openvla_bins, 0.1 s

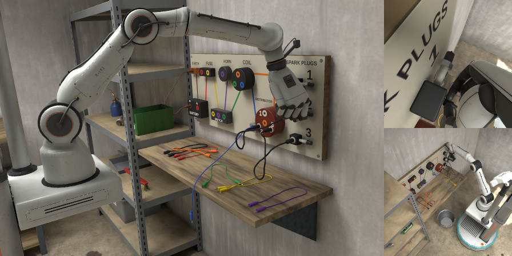R 344 -41 1234, 5 65 76, 48 65 -59, 0, tips 22 51 154, 26 80 157, 9 64 88, -14 62 79, -31 60 72. Base. Camera 1315, -7 -96 -26

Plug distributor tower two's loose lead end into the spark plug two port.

128 128 128 128 128 128 0 128 128 128 128 128 128 128 128 128 128 128 128 128 128 128 128 128 128
